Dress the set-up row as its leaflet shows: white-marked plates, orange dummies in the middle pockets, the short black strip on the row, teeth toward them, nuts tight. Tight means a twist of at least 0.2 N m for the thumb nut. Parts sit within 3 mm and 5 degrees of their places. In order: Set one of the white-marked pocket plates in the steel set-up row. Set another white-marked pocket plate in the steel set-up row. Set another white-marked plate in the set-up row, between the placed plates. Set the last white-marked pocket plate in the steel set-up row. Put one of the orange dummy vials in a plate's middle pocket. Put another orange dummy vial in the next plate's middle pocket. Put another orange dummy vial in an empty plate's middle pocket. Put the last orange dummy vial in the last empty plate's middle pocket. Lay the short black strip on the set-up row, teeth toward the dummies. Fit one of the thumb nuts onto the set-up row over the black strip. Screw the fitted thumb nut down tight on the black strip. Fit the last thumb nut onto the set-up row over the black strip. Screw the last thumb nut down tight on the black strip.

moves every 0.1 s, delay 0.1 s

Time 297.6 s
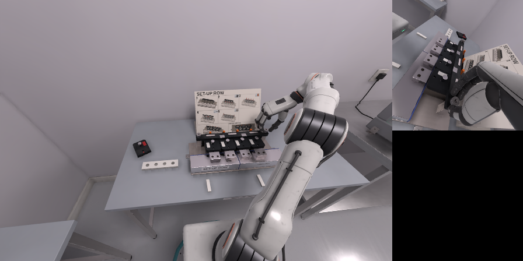C542 R599627392500600500401500511022t522545677i534589678m509587678r486557594l470556584e571558311 E494542

Ri500496500m501500500
Ri500496500m500501499
R500499499500503500500i500496500m500501499
R499499499500513500500t500501500i499501500m500498499
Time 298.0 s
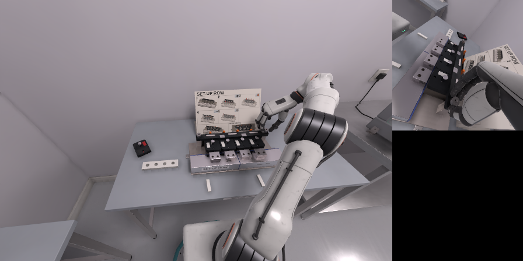C542 R600627392500600500401500510021t522544677i534585678m509587678r486557594l470555584e571558311 E494542

R499499499500525500500t501512497i498496498m500493498r500501498l500500498
R500498498501535500500t502523493i498491497m499488496r500500496l501500496
R500498499501542499500t503530489i498486495m499485493r500500496
R499498499502545499500r500500496l501501496
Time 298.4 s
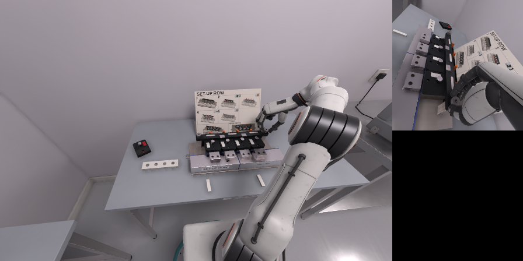C542 R599627392499600498410500543017t522547676i533584677m509586678r486557592l470556583e568551303 E494542

R499497499503545499500t502527490i497486495m499485493r500500496l501501496
R499497499502543499500m499485494r500501496
R499497499502539498500r500501496l500501497
R499497499502535498500r500501496l500501497
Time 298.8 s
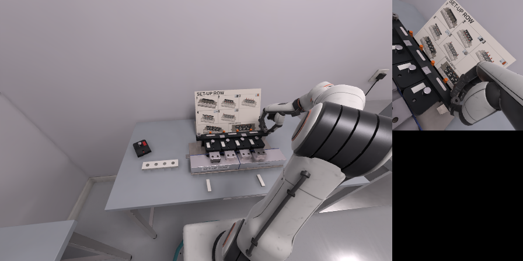C542 R599628392498600498457501590014t522548676i534583677m508585677r486557587l470557578e556540288 E494542

R500497499502531498500
R500497500501526498500r500501496l500501497
R500497499501525498500
R500498499501524498500
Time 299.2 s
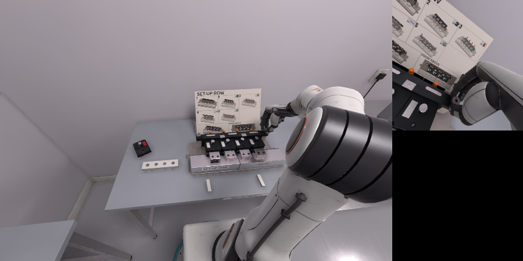C542 R599627392498600499504501600015t522548676i534583677m508585677r486558582l470558574e547536278 E494542

R500497499500523498500r499502499l500501499
R500497499500521499500
R500498499500521499500
R500497500500521499500r500502499
